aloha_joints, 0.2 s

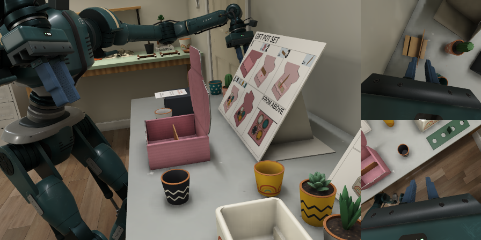R joints 63 62 -32 123 -103 112 30, 426 -312 238, 39 -3 -92, 24 -96 13, 26. L joints 62 71 -45 65 -90 89 -48, 497 548 130, 27 -22 -94, -63 -78 0, 22. Torso joints 334. Base. Camera 848 -662 363, -46 82 -35, 88 46 -10
[1.077, 1.245, -0.791, 1.143, -1.575, 1.552, -0.846, 0.20, 1.100, 1.088, -0.552, 2.143, -1.802, 1.954, 0.531, 0.23, 0.334, 0.000, 0.000, 0.000]

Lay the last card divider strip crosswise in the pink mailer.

[1.021, 1.239, -0.799, 1.134, -1.564, 1.488, -0.863, 0.20, 1.100, 1.088, -0.552, 2.143, -1.801, 1.955, 0.531, 0.23, 0.334, 0.000, 0.000, 0.000]
